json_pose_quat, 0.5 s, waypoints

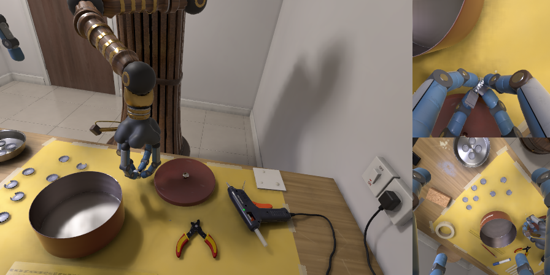R 791 -140 379, 0 0 -100, 0 100 0, 195, tips 0 -110 179, 109 0 179, 0 109 179, -109 0 179. L 749 195 49, 17 0 -98, -29 -96 -5, 21, tips 0 19 179, 21 0 178, 0 -22 178, -15 0 176. Camera 1242 381 559, -82 1 -58, -8 99 13
{"right": {"position": [0.791, -0.140, 0.379], "rotation": [0.002, 0.000, -1.000, 0.000], "gripper": 0.195, "thumb": [0.000, -0.110, 0.179], "index": [0.109, 0.000, 0.179], "middle": [0.000, 0.109, 0.179], "ring": [-0.109, 0.000, 0.179]}, "left": {"position": [0.749, 0.195, 0.049], "rotation": [0.011, -0.985, 0.146, -0.086], "gripper": 0.021, "thumb": [0.000, 0.019, 0.179], "index": [0.021, 0.000, 0.178], "middle": [0.000, -0.022, 0.178], "ring": [-0.015, 0.000, 0.176]}}

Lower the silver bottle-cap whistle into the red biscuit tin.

{"right": {"position": [0.790, -0.140, 0.379], "rotation": [0.001, 0.000, -1.000, 0.000]}, "left": {"position": [0.780, 0.175, 0.138], "rotation": [0.016, -0.985, 0.147, -0.087], "gripper": 0.005, "thumb": [-0.001, 0.011, 0.175], "index": [0.012, 0.001, 0.174], "middle": [0.002, -0.011, 0.173], "ring": [-0.010, 0.000, 0.173]}}
